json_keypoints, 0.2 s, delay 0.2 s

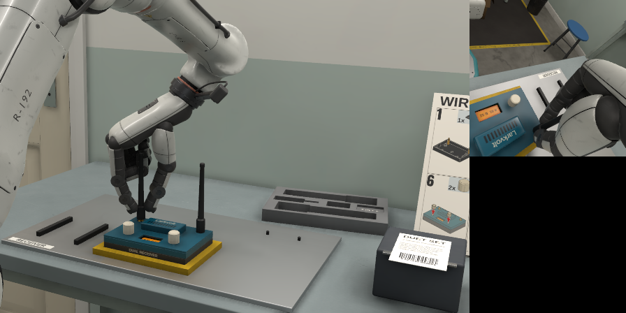R 593 29 74, 1 -1 -100, -44 90 -1, 0, tips 22 51 176, 23 81 178, 9 64 89, -14 61 79, -31 59 72. Base. Camera -298 -369 396, 94 25 -24, 26 -96 4
{"arm": {"points": [591.8, 29.6, 193.6, 597.7, 19.6, 73.7, 589.0, 37.6, 73.5], "thumb": [21.8, 51.4, 176.2], "index": [23.0, 81.5, 177.9], "middle": [9.3, 63.8, 89.4], "ring": [-14.0, 61.0, 79.3], "little": [-31.1, 59.5, 71.8]}, "base": [0.0, 0.0, 0.000]}

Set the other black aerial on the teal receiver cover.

{"arm": {"points": [594.1, 27.7, 190.7, 595.1, 18.0, 70.7, 593.0, 37.9, 70.7], "thumb": [23.8, 67.2, 171.4], "index": [25.3, 66.3, 172.6], "middle": [9.3, 63.5, 89.4], "ring": [-14.2, 61.4, 79.1], "little": [-30.5, 59.5, 71.8]}, "base": [0.0, -0.1, 0.000]}
